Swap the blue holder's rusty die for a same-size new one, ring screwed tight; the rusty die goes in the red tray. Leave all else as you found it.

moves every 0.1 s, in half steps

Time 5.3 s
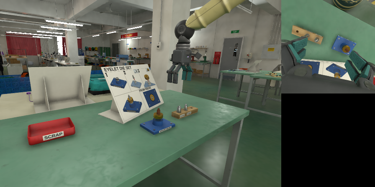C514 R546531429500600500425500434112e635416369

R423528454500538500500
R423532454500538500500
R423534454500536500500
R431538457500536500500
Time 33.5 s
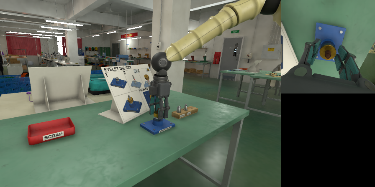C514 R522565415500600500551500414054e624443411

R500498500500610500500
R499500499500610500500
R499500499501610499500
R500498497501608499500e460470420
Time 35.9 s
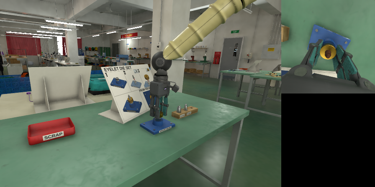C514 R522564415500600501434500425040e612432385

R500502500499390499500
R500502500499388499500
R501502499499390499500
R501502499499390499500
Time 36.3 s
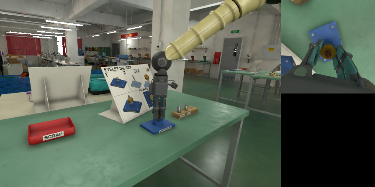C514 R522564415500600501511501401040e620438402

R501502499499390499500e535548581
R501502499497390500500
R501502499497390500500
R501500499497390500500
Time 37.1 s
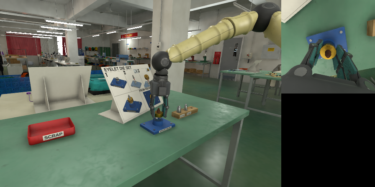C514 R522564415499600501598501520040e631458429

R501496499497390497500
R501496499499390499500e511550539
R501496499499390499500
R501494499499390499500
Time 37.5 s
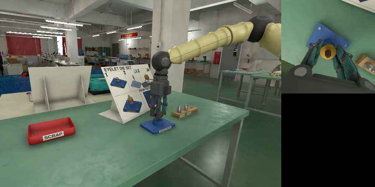C514 R522564415499600500552500585040e634468437

R500494500499392499500e506540527
R500492500499398499500
R500494500499436499500
R500500497500474500500
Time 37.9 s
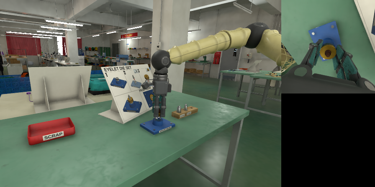C514 R522563416500600500496500600040e635475441

hold
hold
R499498499
hold
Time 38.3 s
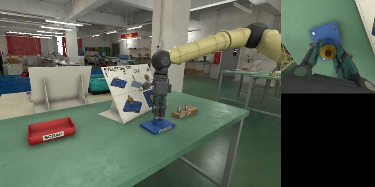C514 R522563416500600500495500600040e635475441

R499498499
R499498499
hold
R500498500
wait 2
R499486499
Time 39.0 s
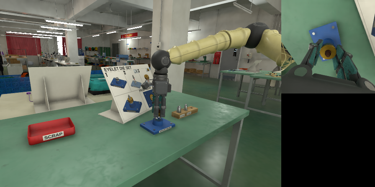C514 R522563416500600500495500600040e635475441

R499472499500502500500
R500458497500504500500e506488495
R499454496500506500500e505488493
R484456488501506499500
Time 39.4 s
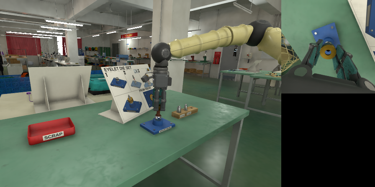C514 R521555415500600500498500600040e636472440

R466460474501506499500
R443474457500506500500
R429488445500508500500
R425504444500508500500e420496465
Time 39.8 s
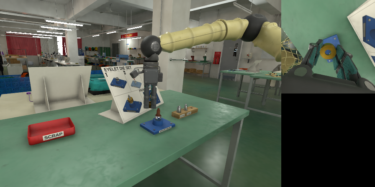C514 R508550406501600500504500600040e625468433

R429516445501506501500e425506471
R443538457501506501500
R456560467499506501500
R473580479499506501500
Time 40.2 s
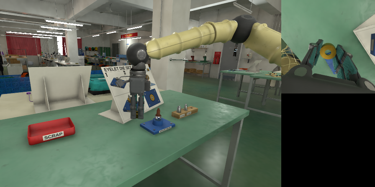C514 R497559397501600500508500600040e609470428

R485588489500506503500
R495578494500506503500e477532507
R499562499500506500500e485526508
R503542500500506500500e491518505
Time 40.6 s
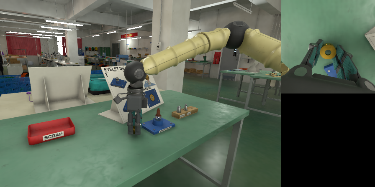C514 R495574396500600500512500599040e603477428

R503526500
R501512501
hold
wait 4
R503500500
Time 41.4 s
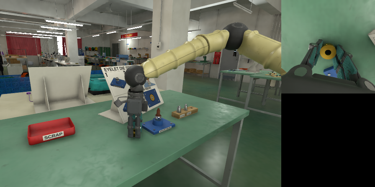C514 R495578396500600500513500599040e603478429

hold
hold
hold
R500502500500500500522
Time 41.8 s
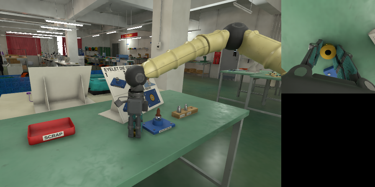C514 R496578396500600500513500599040e603478429

hold
hold
hold
R499496499
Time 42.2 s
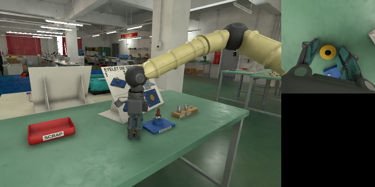C514 R496578396500600500513500599062e603478429

R499482499
R501464499
R501438499500502500500
R501418501500504500478
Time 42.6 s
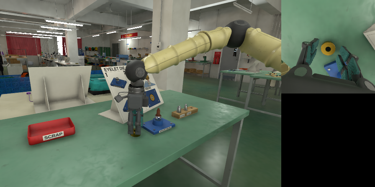C514 R496573396500600500514500599062e605475428

R510412508500504500500e530468497
R523418517500504500500e541470504
R541436530500504500500e555476513
R555454540500504500500e564482520
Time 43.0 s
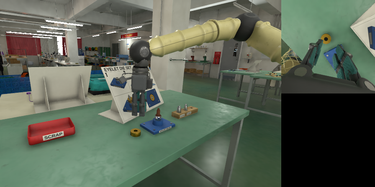C514 R501553400499600500517500599040e614468429

R567476550500504497500e574492528
R574492555500504497500e578500532
R571510552
R563524546500504500500
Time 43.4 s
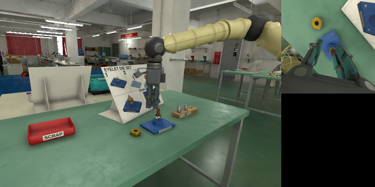C514 R516551411500600500520500598040e630467435

R541540530
R519550515499504499500
R504546504500504497500
R501534501501504499500e493514507
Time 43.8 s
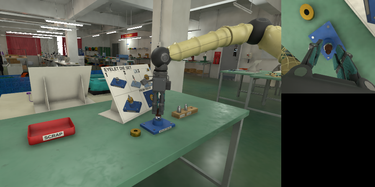C514 R521561415500600500523500597040e635470439

R501518499
hold
hold
R499498499500500500460
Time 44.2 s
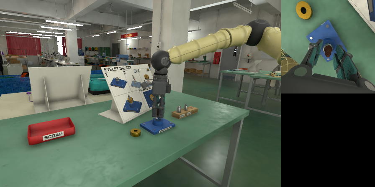C514 R522563416500600500524500597040e634472439

R499498499
hold
hold
hold
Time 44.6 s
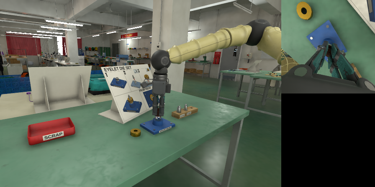C514 R522563415500600500524500597011e634472439

hold
hold
hold
R501486499
R499470499
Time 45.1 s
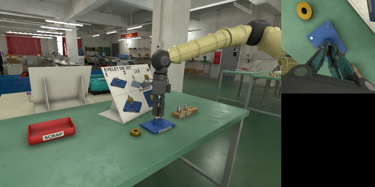C514 R522562415500600500524500597011e635471439

R493454498501500504500
R482452495502500509500
R451456490504502513500
R420468483505502517500e459492481
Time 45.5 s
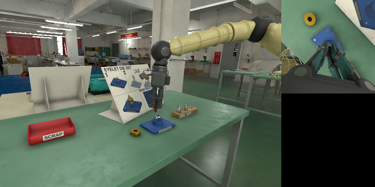C514 R517552414494600501524500597011e634468437

R398484479506500519500e440498478
R392494479507500520500e433502477
R392498479506500522500
R391500477506500522500
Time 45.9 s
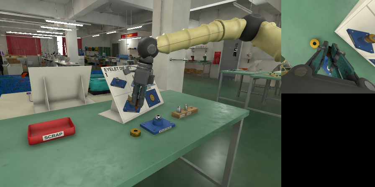C514 R494550410481598506524499597011e620468431

R391500477506500522500
R391500477506500522500
R391500477506502522500e432514470
R391500477506502522500
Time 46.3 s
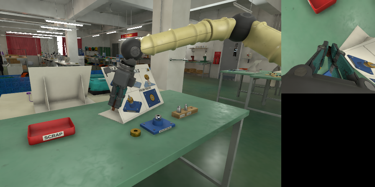C514 R471550405467594509525499597011e604470424

R389500476504500523500
R389500476504500523500
R391500477506500522500e431524460
R389500479506500522500e430528458
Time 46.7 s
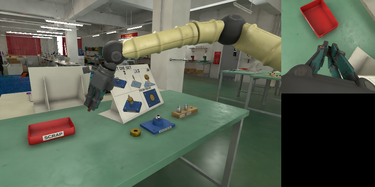C514 R447550401454588512525500597011e589474415

R391504477506500522500e432530454
R391510477506500522500e432534451
R398522479507502523500e434538454
R408534481507502523500e440540457
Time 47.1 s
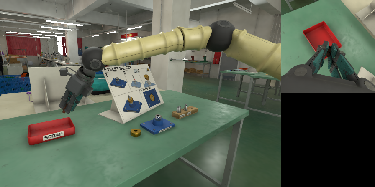C514 R424552396442580516526500597011e574482405

R438540488506500522500e462526470
R468536494506500522500e485506484
R490520498e497498494
R499508499500500506500e500496497
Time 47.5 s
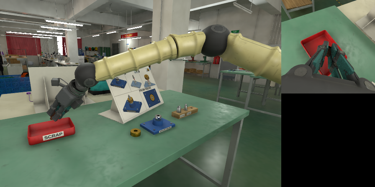C514 R415559394432571519526500596011e568486401

hold
R501500499500500500500
R501498501
hold
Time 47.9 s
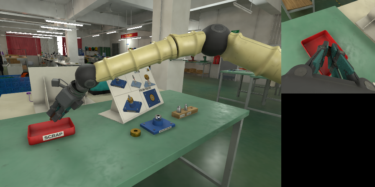C514 R415559394432571519526500596011e568485400

R494504505
R484514512
R477526516
R471538518
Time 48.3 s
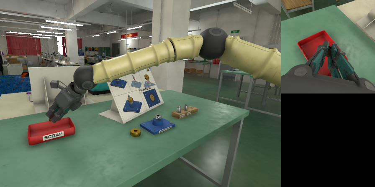C514 R412563396432571518526500596011e566490400

R475540514
R487538506e487532501
R496532504
R500524503
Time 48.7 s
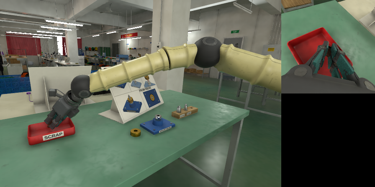C514 R409571399432571519526500596011e563497400

R500514500500500500523
R501506499
hold
hold
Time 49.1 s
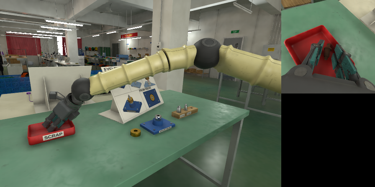C514 R409573399432571519526500596034e562497400

hold
hold
R509484498
R517464495
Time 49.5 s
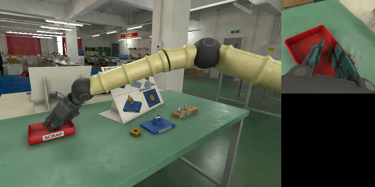C514 R409572399432571519526500596034e563496400

R530438492494504500500
R539426489490510498500e536446513
R554428489483518496500e544442519
R569442489476522495518
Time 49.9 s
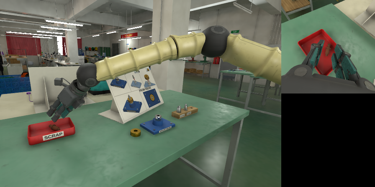C514 R418558397434573519534507594034e571485403

R584460492475524493500
R592478495475526493500
R595490495476528492500e562452530
R598498495476528492500
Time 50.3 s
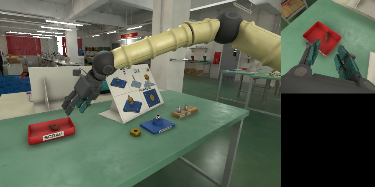C514 R434552395439577517548520585052e584472408

R598502498476528492500
R599500499476528492500
R596500502478528490500e565470527
R597502509478528490500e565476530
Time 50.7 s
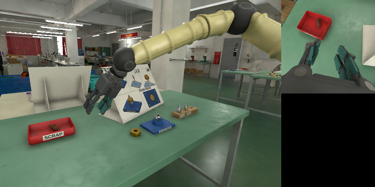C514 R457552395447583515568531567052e598463414

R595502516478530490500e566478529
R595500522481530491500e568480528
R594502526481530491500e569484529
R590500532481530491500e569488529
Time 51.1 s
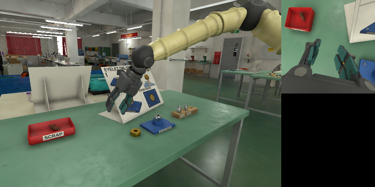C514 R478552400454588513582536545052e613458420

R590500537482532489500e569490529
R587500540482532489500
R583500547483530491500
R584502551483532491500
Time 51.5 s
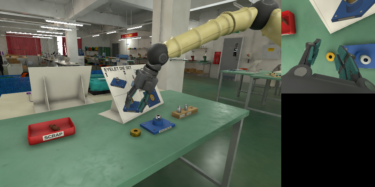C514 R496552409462592510591535521052e628456426

R582500552485532489500e568502525
R579500552485532489500e565506525
R579500555486532488500e564504520
R581500554488532489500e564504517
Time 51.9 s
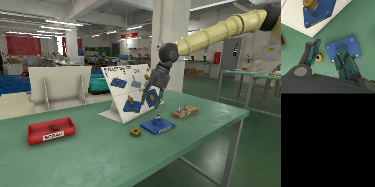C514 R512552419469595508595531497052e643457431

R579500552488534489500e564504515
R581500554488534489500e562504512
R581500554489534488500e560504510
R581500554492534488500e558504507
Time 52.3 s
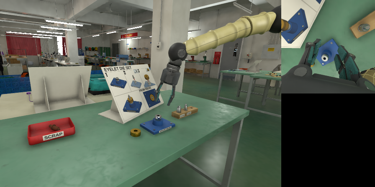C514 R531553432479598505592522468052e657458434

R581500554492534488500
R579500552492534488500
R579498552492534488500
R581500554494534487500e554508503
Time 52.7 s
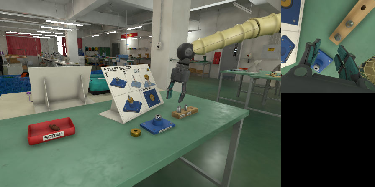C514 R549553443487599503583513445052e670458435

R579502552494534487500
R575504551494534487500
R560504540496534487500
R542506529496532487500
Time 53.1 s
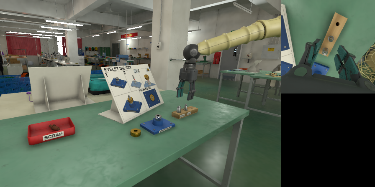C514 R564553454496600501567503426052e680460435

R522504515499520490500
hold
hold
hold
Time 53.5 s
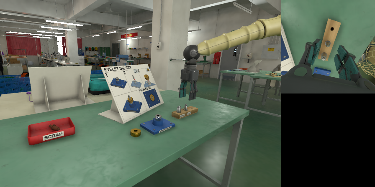C514 R567554456500600500560500420052e679458434

hold
hold
R499498499
hold
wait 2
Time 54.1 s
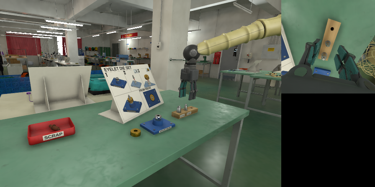C514 R567554456500600500560500420052e679458434

R499518499e498512510
R499540499
R499558501
R499564501
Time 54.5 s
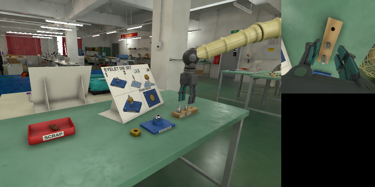C514 R567560456500600500560500420052e677461436

R499552499
R500536497
R500518497
hold
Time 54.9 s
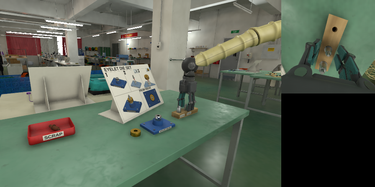C514 R566570456500600500560500420052e674463438

hold
R500498500500500500460
R500498500500500500460
R500498500500500500460
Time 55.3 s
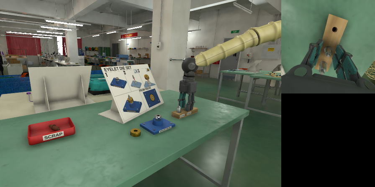C514 R566570456500600500560500420040e674463438

R499498499500500500460
hold
hold
R501500499
